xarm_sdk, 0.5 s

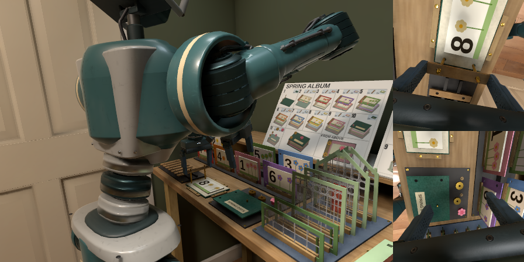R 354 -38 150, 26 0 -97, 97 1 26, 94. L 366 190 59, 1 0 -100, -97 24 -1, 104. Base. Camera -300 -516 409, 68 71 -20, 71 -70 -7
right.set_servo_cartesian([353.5, -38.2, 149.7, 165.1, 0.2, 90.6])
right.set_gripper_position(725)
left.set_servo_cartesian([366.4, 189.9, 58.9, -179.7, 0.1, -104.0])
left.set_gripper_position(806)
base.move(0.0, 0.0, 0.0)

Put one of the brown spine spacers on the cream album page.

right.set_servo_cartesian([353.8, -38.2, 149.8, 165.1, 0.2, 90.6])
left.set_servo_cartesian([366.6, 189.8, 13.2, -179.7, 0.2, -104.0])
left.set_gripper_position(695)
base.move(-0.2, 0.0, 0.0)
